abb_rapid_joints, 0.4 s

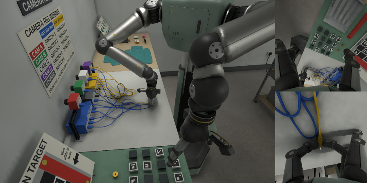R joints 69 27 -128 123 -59 -38 -32, 223 -147 4, -6 -3 -100, -83 -56 7, 5, tips 0 -14 128, 23 90 140, 0 9 130, -23 91 139. L joints 120 30 -131 80 -70 29 -69, 622 279 337, 1 0 -100, 90 -43 1, 126, tips 0 76 145, 23 -101 131, 0 -74 146, -23 -103 129. Torso joints 811. Base. Camera 923 345 791, -59 -52 -62, -63 78 -5
T_ROB_R: MoveAbsJ [69.0,26.8,-128.2,123.3,-59.3,-37.7,-31.9], vmax, fine, tool0;
T_ROB_R: g_MoveTo 5.4;
T_ROB_R: Set_thumb [0.0,-13.8,128.4];
T_ROB_R: Set_index [23.0,89.8,139.5];
T_ROB_R: Set_middle [0.0,9.3,130.3];
T_ROB_R: Set_ring [-23.0,90.5,138.8];
T_ROB_L: MoveAbsJ [120.3,30.2,-130.8,80.1,-69.8,29.2,-69.3], vmax, fine, tool0;
T_ROB_L: g_MoveTo 126.1;
T_ROB_L: Set_thumb [0.0,75.6,144.6];
T_ROB_L: Set_index [23.0,-101.0,130.6];
T_ROB_L: Set_middle [0.0,-74.2,146.4];
T_ROB_L: Set_ring [-23.0,-102.5,129.2];
Set_torso [811.0];
Set_base [0.0,0.0,0.0];

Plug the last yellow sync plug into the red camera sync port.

T_ROB_R: MoveAbsJ [67.0,28.7,-127.2,125.0,-61.3,-40.3,-38.9], vmax, fine, tool0;
T_ROB_R: g_MoveTo 0.0;
T_ROB_R: Set_thumb [0.0,-9.1,126.4];
T_ROB_R: Set_index [23.0,85.7,142.0];
T_ROB_R: Set_middle [0.0,1.3,126.2];
T_ROB_R: Set_ring [-23.0,83.8,142.9];
T_ROB_L: MoveAbsJ [120.4,30.2,-130.8,80.0,-69.9,29.3,-69.4], vmax, fine, tool0;
T_ROB_L: g_MoveTo 126.0;
T_ROB_L: Set_thumb [0.0,75.9,144.6];
T_ROB_L: Set_index [23.0,-103.3,129.2];
T_ROB_L: Set_middle [0.0,-74.1,146.1];
T_ROB_L: Set_ring [-23.0,-102.9,129.5];
Set_torso [809.7];
Set_base [0.0,0.1,0.0];
